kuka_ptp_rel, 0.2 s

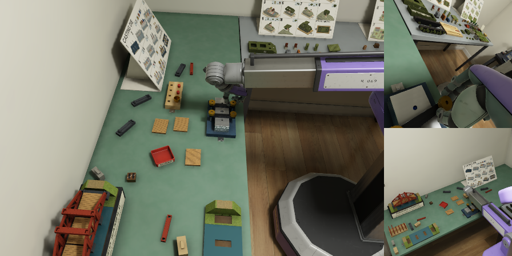R joints 6 80 208 -23 -109 141, 637 -142 80, 0 0 -100, -86 -52 0, 21, tips 16 29 122, 24 65 122, 6 66 122, -8 28 64, -17 31 57. Torso joints 702. Base. Camera 758 807 975, 3 -66 -75, -100 -7 2

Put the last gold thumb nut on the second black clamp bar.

PTP_REL {A1 -2.00, A2 -0.65, A3 -38.3, A4 -7.88, A5 10.84, A6 -18.63}
GRIP(24.8)
SET_thumb({thumb_x 0.4, thumb_y -3.1, thumb_z -0.7})
SET_index({index_x -0.1, index_y 1.6, index_z 0.1})
SET_middle({middle_x 0.0, middle_y 3.2, middle_z 0.0})
